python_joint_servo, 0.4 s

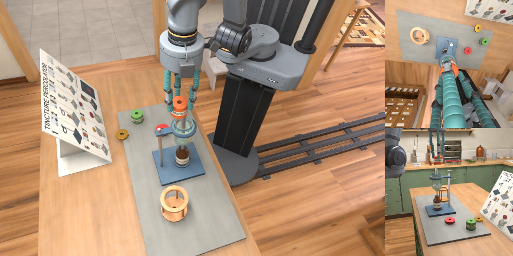R joints 26 -21 11 89 -29 94 -41, 531 -95 1202, 2 -1 -100, 14 -99 1, 49. Torso joints 852. Camera 978 137 1723, -57 -24 -78, -45 89 6
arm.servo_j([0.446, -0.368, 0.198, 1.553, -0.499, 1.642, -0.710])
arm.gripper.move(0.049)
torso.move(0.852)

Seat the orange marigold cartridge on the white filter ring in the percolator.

arm.servo_j([0.448, -0.387, 0.143, 1.665, -0.468, 1.583, -0.669])
arm.gripper.move(0.045)
